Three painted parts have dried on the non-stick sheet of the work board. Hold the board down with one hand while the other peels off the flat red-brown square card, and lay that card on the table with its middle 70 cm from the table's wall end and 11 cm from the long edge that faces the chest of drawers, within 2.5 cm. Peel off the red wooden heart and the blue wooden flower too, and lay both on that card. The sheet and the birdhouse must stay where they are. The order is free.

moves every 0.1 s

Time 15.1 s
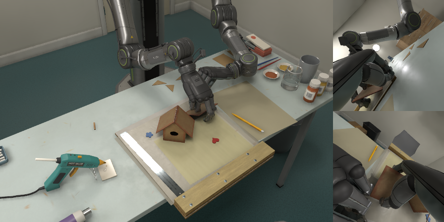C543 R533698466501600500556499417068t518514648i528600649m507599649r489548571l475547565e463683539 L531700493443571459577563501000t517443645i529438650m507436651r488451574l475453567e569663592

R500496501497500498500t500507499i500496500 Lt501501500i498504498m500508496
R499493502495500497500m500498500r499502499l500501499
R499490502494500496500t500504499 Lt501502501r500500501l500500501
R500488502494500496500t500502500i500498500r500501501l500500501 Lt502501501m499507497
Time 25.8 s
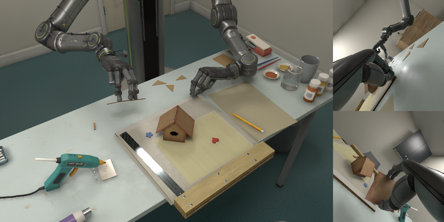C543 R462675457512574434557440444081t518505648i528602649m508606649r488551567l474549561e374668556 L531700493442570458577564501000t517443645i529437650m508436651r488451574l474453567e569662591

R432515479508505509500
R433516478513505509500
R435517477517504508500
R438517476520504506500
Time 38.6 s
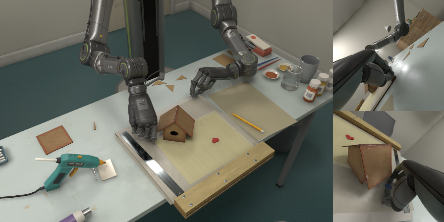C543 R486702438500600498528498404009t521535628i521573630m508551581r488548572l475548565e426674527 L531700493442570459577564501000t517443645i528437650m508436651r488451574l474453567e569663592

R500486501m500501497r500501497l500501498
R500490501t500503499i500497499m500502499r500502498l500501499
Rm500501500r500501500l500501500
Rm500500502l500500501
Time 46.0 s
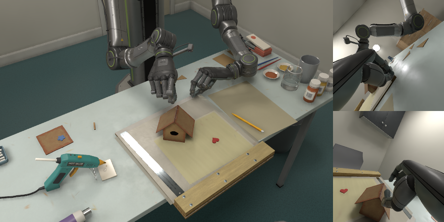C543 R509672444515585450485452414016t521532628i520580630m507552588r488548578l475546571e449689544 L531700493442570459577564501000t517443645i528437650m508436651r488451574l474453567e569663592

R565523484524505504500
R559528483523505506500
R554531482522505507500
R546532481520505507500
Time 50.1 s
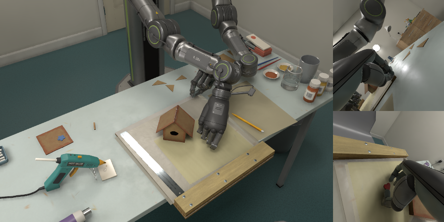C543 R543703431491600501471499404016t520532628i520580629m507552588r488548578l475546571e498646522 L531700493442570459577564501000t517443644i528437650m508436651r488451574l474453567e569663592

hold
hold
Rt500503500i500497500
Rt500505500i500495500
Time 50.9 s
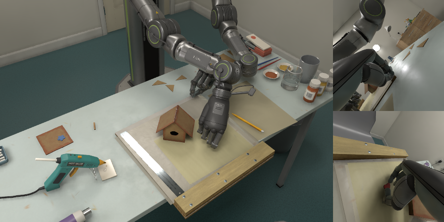C543 R543703431491600501471499404008t520537628i521573630m507552588r488548578l475546571e498645522 L531700493442570459577564501000t517443644i528437650m508436651r488451574l474453567e569663592

Rt500502500i500495500
Rt500500499i500499499
Rt500502498i500497498m500500496r500500497l501501497
Rt501505497i501495497
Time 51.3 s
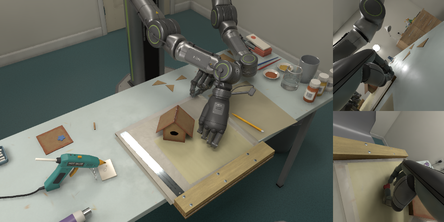C543 R543703431491600501471499404008t520536628i521572630m507552586r488548577l475547569e498645522 L531700493442570459577564501000t517443644i528437650m508436651r488451574l474453567e569663592

Rt501505498r500500496
Rm500500496r500500497l500500497
R500497502r500500497
R500494502m500500496r500500497l500500497
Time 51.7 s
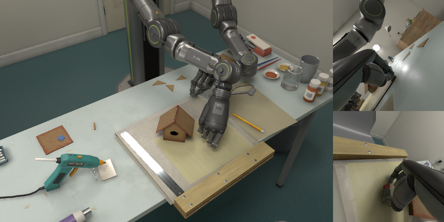C543 R543703431491600501471499404008t521536628i521572630m507552581r488548573l475547566e498645522 L531700493442570459577564501000t517443644i528437650m508436651r488451574l474453567e569663592

R500489502m500500496r500501497l501501497
R499486502
R499486502m500501497r500501497l500501498
R499490501
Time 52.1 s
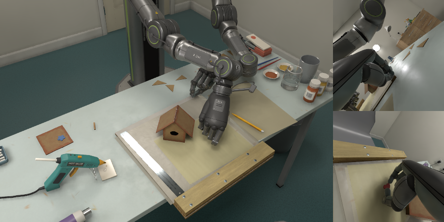C543 R543699431491600501471498404009t521536628i521572630m507553577r489549570l475548563e498646522 L531700493442570459577564501000t517443645i528437650m508436651r488451574l474453567e569663592

hold
Rr499502499l500501499
hold
hold
R497493505497500498500 L500499503
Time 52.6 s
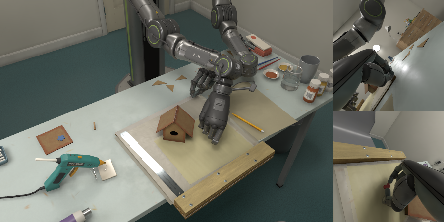C543 R543698431491600501471499404009t521536628i521572630m507553577r488550568l474549562e498645521 L531700493442570459577564501000t517443644i528437650m508436651r488451574l474453567e569663592

R494486508495499497500 L501495503
R490479513492498496500 L502490504
R486473515490498495500 L504486505t501501501i499505498
R484471517489498494500 L504482505t501498500i499505498
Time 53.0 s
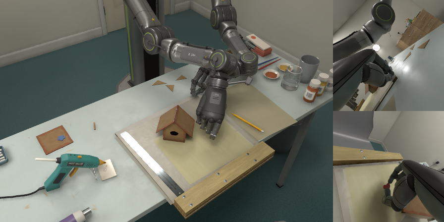C543 R540693433495600494473493404009t521536628i521572630m507553577r488550568l474549562e492656525 L531698493443571459577563502000t518445645i528438649m508437651r488451574l474453567e568664593

R480469518488498494500 L506479507t501503501i500500499m499502498
R475467520487498493500 L509476509t500523504i503482502m500483501r500500502l501500502
R470465521485497493500 L513474512t501540504i503464502m500461500r500501503l500500502
R461464522482497493500 L519470517t500545503i501463501m500457500r500501504l500500502
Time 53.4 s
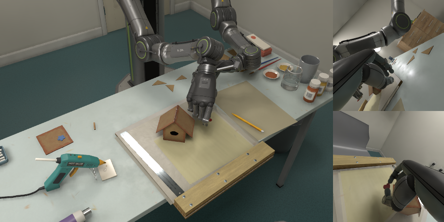C543 R534684438502598480474481405009t521536628i521572630m507553577r488550568l474549562e483669531 L534691495443571459577563502024t518463649i531421651m508421651r488452576l474453569e569667595

R453465523479497493500 L524465522t500535499i497476499m499470498r500500502l500500502
R444469522477497494500 L529462526i497484498m499487498r500500502
R439473521476497495500 L530461528l501501501
R434480518477497497500 L531461528
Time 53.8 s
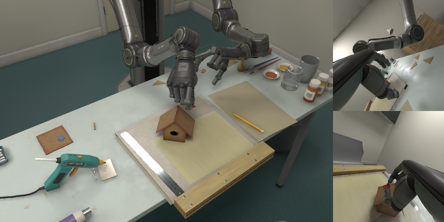C543 R519673443510590458475462411009t521536628i521572630m507553577r488550568l474549562e467682539 L542680502443571458578563502087t518497648i528392650m507391649r488452579l474453571e573671600

R431486515478498499500 L530463527
R429492511480498502500 L525469523
R428497508483499504500 L519476518
R427501505488499507500 L512485512
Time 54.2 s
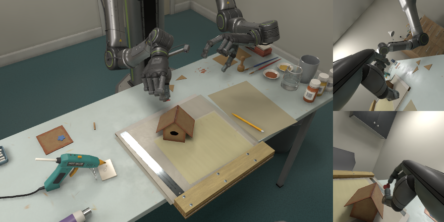C543 R497670446511579440478443421009t521536628i521572630m507553577r488550568l474549562e444691547 L551670509443571458578563502090t518498648i528391650m507391649r488452579l475454571e579673603

R428505503492499509500
R429508501495499510500
R429511499497500511500 L501498502
R430513497499500512500
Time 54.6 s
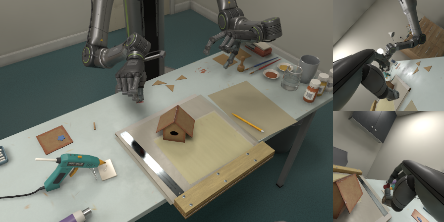C543 R474672446504575434484435425009t521536628i521572630m507553577r488550568l474549562e418690551 L552668511443571459577563502090t518498648i528391650m507391649r488452579l475454571e581673604

R430516496501500512500
R431518494504500512500
R431519493507500511500
R433520491512499510500
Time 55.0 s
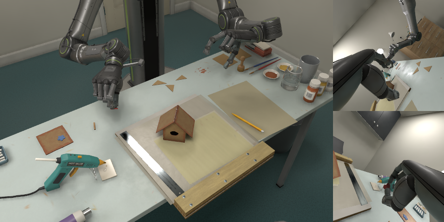C543 R452678444494577436493436423009t521536628i521572630m507553577r488550568l474549562e394681552 L552668511443571459577563502090t518498648i528391650m507391649r488452579l475454571e581672604

R433520490516498509500
R435521488520498508500
R436521487522498507500
R437522486524497505500
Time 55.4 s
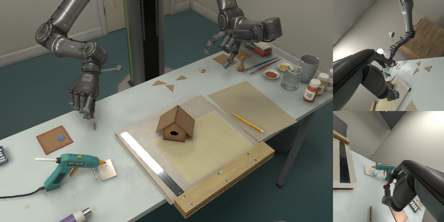C543 R431686441488587452500452412009t521536628i521572630m507553577r488550568l474549562e375664549 L552668511443571459577563502090t518498648i528391650m507391649r488452579l475454571e581672604

R437523485525497503500
R438523484525497501500
R440523482524497499500
R445522482522497497500
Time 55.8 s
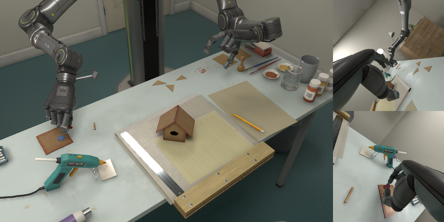C543 R411695436486596477504477403009t521536628i521572630m507553577r488550568l474549562e366647545 L552668511443571459577563502090t518498648i528391650m507391649r488452579l475454571e581672604

R452521482520497496500
R464519485515497496500
R475516489510498497500
R486512494506499499500
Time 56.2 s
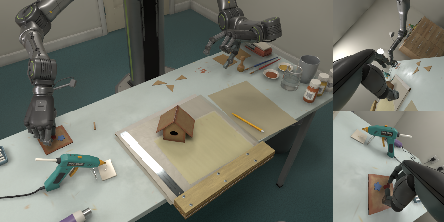C543 R398702432491599495507496400009t521536628i521572630m507553577r488550568l474549562e367643540 L552668511443571459577563502090t518498648i528391650m507391649r488452579l475454571e581672604

R493508497
R497504500501500500500
hold
hold
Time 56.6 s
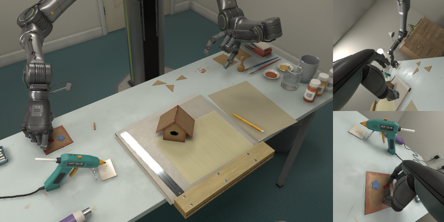C543 R396705431491600498507499400009t521536628i521572630m507553577r488550568l474549562e369644539 L552668511443571459577563502090t518498648i528391650m507391649r488452579l475454571e581672604

hold
hold
hold
R501498501
hold
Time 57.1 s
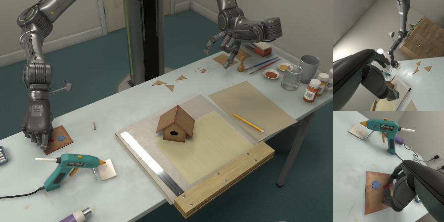C543 R396705431491600498507499400009t521536628i521572630m507553577r488550568l474549562e369644539 L552668511443571459577563502090t518498648i528391650m507391649r488452579l475454571e581672604

hold
R501498501
Rt500503499i500497499
Rt500501500i500499500
Rt500499500i500501500
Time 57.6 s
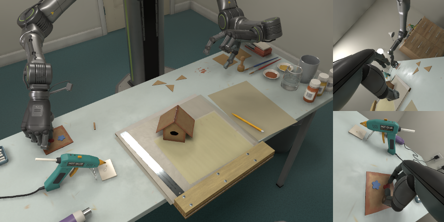C543 R397705431491600498507499400009t521536628i521572630m507553577r488550568l474549562e369644539 L552668511443571459577563502090t518498648i528391650m507391649r488452579l475454571e581672604

hold
Rt500498500i500502500
Rt500496500i500506500m500499504r500498503l500499502
Rt499496500i499507500m500500507r500497504
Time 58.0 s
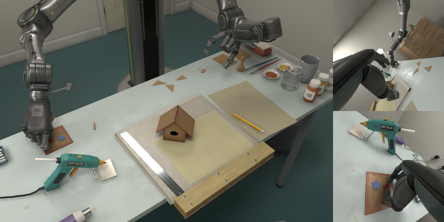C543 R397704431491600498507499400012t521534628i521574630m507553577r488550569l474549562e369644539 L552668511443571459577563502090t518498648i528391650m507391649r488452579l475454571e581672604

Rm500500507r500497505l501497504
Rt499500500m500500507r500498504l501498504
Rt500501500m500499505r500500502l501498504
Rr500500503l501499503
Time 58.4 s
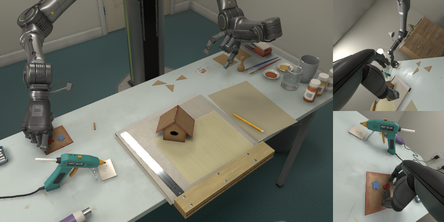C543 R397705431491600498507499400017t520531628i520580630m507552586r488547574l475546567e369644539 L552668511443571459577563502090t518498648i528391650m507391649r488452579l475454571e581672604

R500495502l500500502
R500490502499500500500t500497500i500502500r500500503l500500502
R500482502497500501500t499494500i499506499
R500473502494500502500t500497500i500502500r500501502l500501502
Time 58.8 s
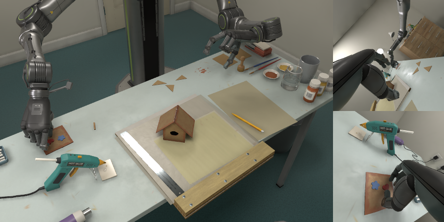C543 R397703431491600497507498400019t520529628i520582630m507552588r488547577l474546570e368643539 L552668511443571459577563502090t518498648i528391650m507391649r488452579l475454571e581672604

R501464504490500503500t500496500i500504500
R501458506486500504500t499494501i499505501
R502455508482500504500t497491507i498509507
R503455510480500505500t496490512i498510512
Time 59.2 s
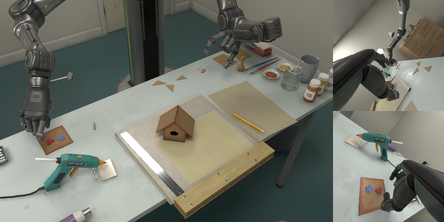C543 R396691431487598484507485401030t519523630i519589632m507552588r488548579l474547571e361635542 L552668511443571459577563502090t518498648i528391650m507391649r488452579l475454571e581672604

R504457511479500505500t499490516i499511516
R504459512478499505500t501489513i500507512
R504460513478499505500t503491508i500504506
R503460513478499505500i500504502
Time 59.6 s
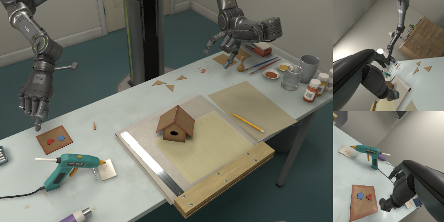C543 R397678433482591462509463408049t518509647i518601648m507552588r488548579l474547571e354625548 L552668511443571459577563502090t518498648i528391650m507391649r488452579l475454571e581672604

R503461512479500505500i500504501
R503465511480500505500t501499500
R503472509484500504500t499499499
R502480506489500503500
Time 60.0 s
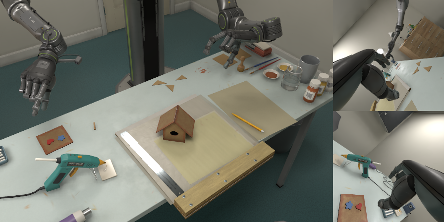C543 R398666436477579444512445417053t519507648i518605649m507552588r488548579l474547571e350619551 L552668511443571459577563502090t518498648i528391650m507391649r488452579l475454571e581672604

R501487504t498500500
R500493502497500501500
hold
hold
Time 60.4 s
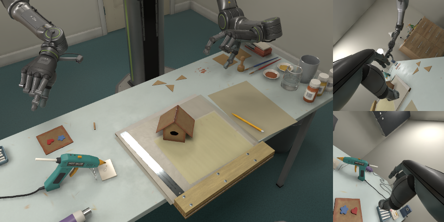C543 R398664436476576440513441420054t518507648i518605649m507552588r488548579l474547571e350618552 L552668511443571459577563502090t518498648i528391650m507391649r488452579l475454571e581672604

hold
hold
hold
hold
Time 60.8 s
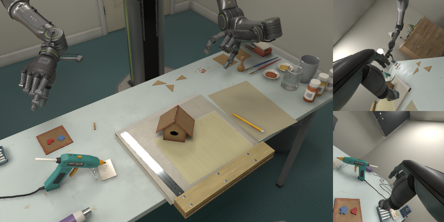C543 R398664436476576440513441420053t518507648i518605649m507552588r488548579l474547571e350618552 L552668511443571459577563502090t518498648i528391650m507391649r488452579l475454571e581672604

hold
hold
hold
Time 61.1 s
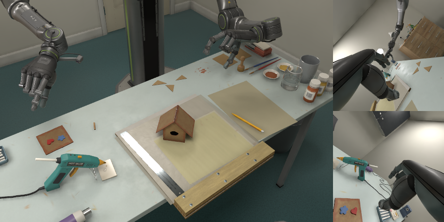C543 R398664436476576440513441420053t518507648i518605649m507552588r488548579l474547571e350618552 L552668511443571459577563502090t518498648i528391650m507391649r488452579l475454571e581672604

R500498502
done
